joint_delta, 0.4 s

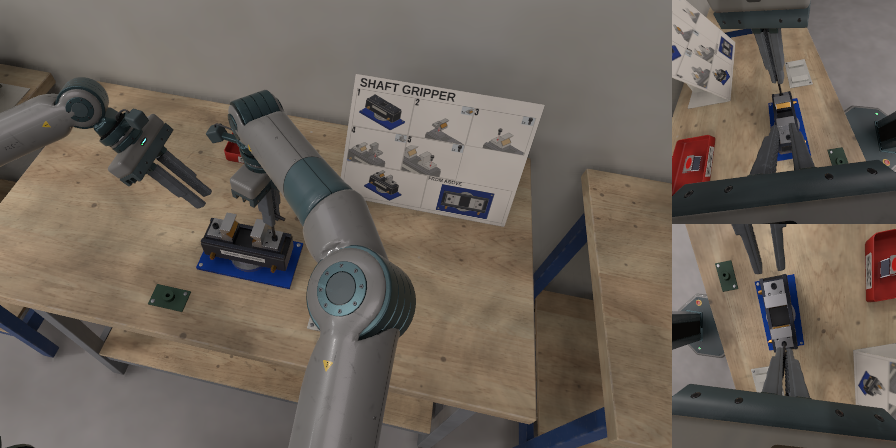R joints 113 -12 -110 55 -58 84 152, 642 166 187, -1 0 -100, 100 0 -1, 5. L joints 91 68 -78 103 -63 72 -39, 599 306 203, 18 -61 -77, -96 -29 0, 20. Torso joints 653. Base. Camera 249 -193 941, 49 27 -83, 51 -86 3

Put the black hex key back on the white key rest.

R524505524486506527438495 B500500500
